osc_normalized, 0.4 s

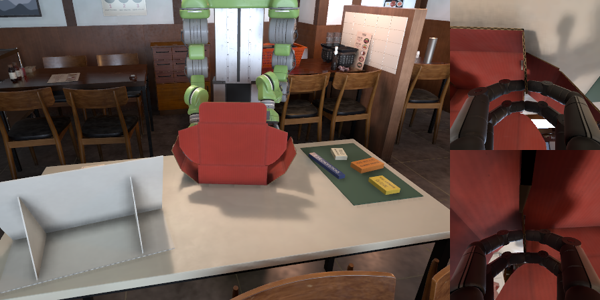R 588 -137 57, 54 8 -84, -4 100 7, 0, tips 19 -8 131, 18 6 131, -18 5 126, -18 -6 126. L 500 114 83, 49 0 -87, 1 100 0, 0, tips 18 8 130, 18 -7 130, -18 -6 130, -18 6 130. Base. Camera 1633 5 622, -90 -4 -44, -4 100 -1

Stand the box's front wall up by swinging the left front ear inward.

[0.000, -0.002, 0.000, 0.000, 0.000, 0.000, 1.00, 0.000, 0.000, 0.000, 0.000, 0.000, 0.000, 0.000, 0.000, 0.000, 0.000, 0.000, 0.000, 0.155, -0.023, -0.063, 0.000, 0.000, 0.000, 1.00, 0.000, 0.000, 0.000, 0.000, 0.000, 0.000, 0.000, 0.000, 0.000, 0.000, 0.000, 0.000, 0.000, 0.000, 0.000]
